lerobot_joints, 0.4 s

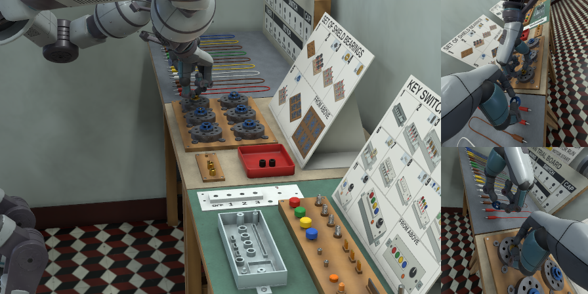R joints -41 132 49 129 41 -42 75, 610 -98 29, 0 1 -100, 86 51 0, 1, tips 24 42 133, 27 72 135, 9 55 82. L joints 69 34 -38 119 65 -84 -11, 624 32 62, 1 0 -100, -36 93 -1, 6, tips 24 -38 134, 27 -73 136, 9 -55 82. Torso joints 390. Base. Camera -86 -1876 707, 36 84 -40, 92 -40 -1
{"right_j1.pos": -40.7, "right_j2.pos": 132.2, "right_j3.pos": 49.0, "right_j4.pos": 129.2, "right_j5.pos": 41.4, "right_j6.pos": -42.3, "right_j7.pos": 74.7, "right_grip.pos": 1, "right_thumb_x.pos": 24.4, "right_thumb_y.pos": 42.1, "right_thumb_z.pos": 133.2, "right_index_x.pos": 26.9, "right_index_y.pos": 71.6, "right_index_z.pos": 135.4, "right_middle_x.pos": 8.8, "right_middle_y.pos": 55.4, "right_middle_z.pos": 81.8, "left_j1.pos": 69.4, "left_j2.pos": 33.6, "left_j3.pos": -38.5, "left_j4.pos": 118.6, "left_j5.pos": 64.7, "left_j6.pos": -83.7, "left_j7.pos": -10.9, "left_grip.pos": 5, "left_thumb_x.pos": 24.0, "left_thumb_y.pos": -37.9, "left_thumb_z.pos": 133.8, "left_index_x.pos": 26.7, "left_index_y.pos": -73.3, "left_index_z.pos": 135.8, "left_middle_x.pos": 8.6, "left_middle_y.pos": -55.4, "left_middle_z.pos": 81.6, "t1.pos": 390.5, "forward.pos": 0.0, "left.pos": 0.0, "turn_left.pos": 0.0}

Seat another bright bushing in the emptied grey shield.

{"right_j1.pos": -41.0, "right_j2.pos": 132.2, "right_j3.pos": 49.0, "right_j4.pos": 129.1, "right_j5.pos": 41.0, "right_j6.pos": -42.3, "right_j7.pos": 74.8, "right_grip.pos": 2, "right_thumb_x.pos": 24.4, "right_thumb_y.pos": 41.1, "right_thumb_z.pos": 133.2, "right_index_x.pos": 26.9, "right_index_y.pos": 72.6, "right_index_z.pos": 135.4, "right_middle_x.pos": 8.8, "right_middle_y.pos": 55.5, "right_middle_z.pos": 81.6, "left_j1.pos": 69.4, "left_j2.pos": 33.6, "left_j3.pos": -38.5, "left_j4.pos": 118.6, "left_j5.pos": 64.8, "left_j6.pos": -83.7, "left_j7.pos": -10.9, "left_grip.pos": 0, "left_thumb_x.pos": 24.3, "left_thumb_y.pos": -42.0, "left_thumb_z.pos": 131.9, "left_index_x.pos": 27.1, "left_index_y.pos": -69.3, "left_index_z.pos": 133.8, "left_middle_x.pos": 8.6, "left_middle_y.pos": -55.4, "left_middle_z.pos": 81.8, "t1.pos": 390.5, "forward.pos": 0.0, "left.pos": 0.0, "turn_left.pos": 0.0}
